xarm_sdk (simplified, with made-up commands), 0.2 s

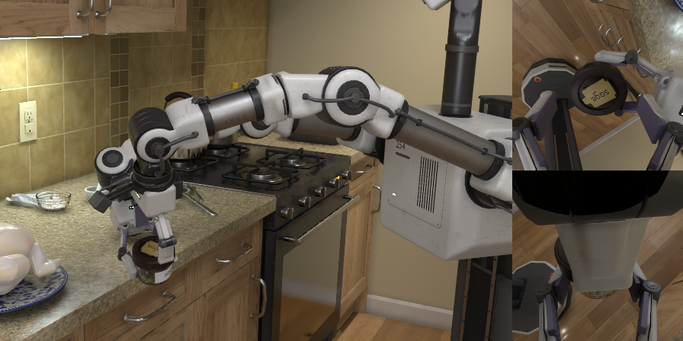R 693 37 102, -18 75 -64, 98 11 -15, 62. L 700 66 155, -10 -37 -92, 21 -91 35, 92. Camera 966 1229 554, -35 -91 -22, -93 35 4
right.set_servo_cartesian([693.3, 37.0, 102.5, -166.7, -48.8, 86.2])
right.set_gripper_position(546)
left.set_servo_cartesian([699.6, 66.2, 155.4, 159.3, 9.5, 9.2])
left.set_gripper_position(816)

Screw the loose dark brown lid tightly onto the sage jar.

right.set_servo_cartesian([689.5, 32.3, 101.4, -166.6, -48.8, 87.1])
right.set_gripper_position(403)
left.set_servo_cartesian([701.9, 87.7, 183.6, 159.3, 9.5, 9.2])
